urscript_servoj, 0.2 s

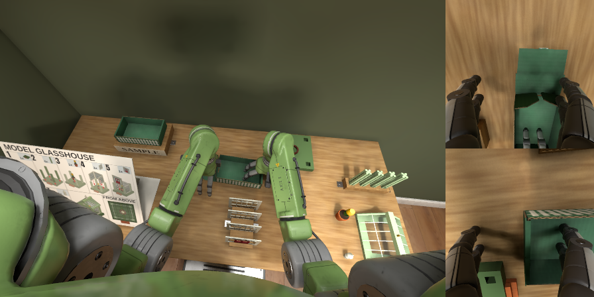R joints -14 -13 33 83 134 128 60, 428 -110 793, 1 1 -100, 3 100 1, 126, tips 18 -74 147, 18 74 147, -18 74 147, -18 -74 146. L joints -16 -26 49 82 48 -132 -117, 395 107 820, 0 0 -100, 100 -2 0, 126, tips 18 75 146, 18 -74 147, -18 -74 147, -18 75 146. Torso joints 735. Base. Head 8 60. Camera 95 9 1566, 50 7 -87, 14 -99 0
servoj([-0.2420, -0.2289, 0.5744, 1.4472, 2.3453, 2.2394, 1.0429]) # right
rq_move(0) # right
set_thumb([0.018, -0.074, 0.147]) # right
set_index([0.018, 0.074, 0.147]) # right
set_middle([-0.018, 0.074, 0.147]) # right
set_ring([-0.018, -0.074, 0.146]) # right
servoj([-0.2823, -0.4574, 0.8514, 1.4305, 0.8363, -2.3007, -2.0411]) # left
rq_move(0) # left
set_thumb([0.018, 0.075, 0.146]) # left
set_index([0.018, -0.074, 0.147]) # left
set_middle([-0.018, -0.074, 0.147]) # left
set_ring([-0.018, 0.075, 0.146]) # left
set_torso([0.735])
set_base([0.000, 0.000, 0.0000])
set_head([0.1395, 1.0480])

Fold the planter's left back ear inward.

servoj([-0.2680, -0.2187, 0.5586, 1.4275, 2.3161, 2.2222, 1.0763]) # right
rq_move(18) # right
set_index([0.018, 0.068, 0.148]) # right
set_middle([-0.018, 0.071, 0.148]) # right
set_ring([-0.018, -0.073, 0.147]) # right
servoj([-0.3436, -0.4354, 0.8617, 1.3945, 0.8397, -2.3010, -1.9805]) # left
set_thumb([0.018, 0.074, 0.147]) # left
set_ring([-0.018, 0.074, 0.146]) # left
set_base([0.000, 0.000, 0.0001])
set_head([0.1392, 1.0452])
